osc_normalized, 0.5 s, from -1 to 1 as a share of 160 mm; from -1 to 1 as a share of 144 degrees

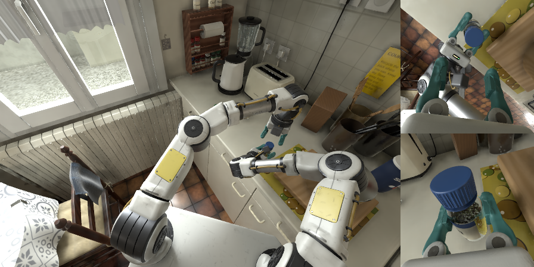R 515 -168 70, 74 -64 -20, -65 -76 0, 38. L 481 -147 196, 0 -1 -100, -29 -96 1, 54. Camera 18 19 695, 63 17 -76, 26 -97 0

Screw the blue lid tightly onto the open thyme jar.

[0.608, -0.271, -0.004, -0.001, 0.001, -0.019, 0.20, 0.098, 0.117, 0.194, -0.002, 0.000, 0.099, -0.49]
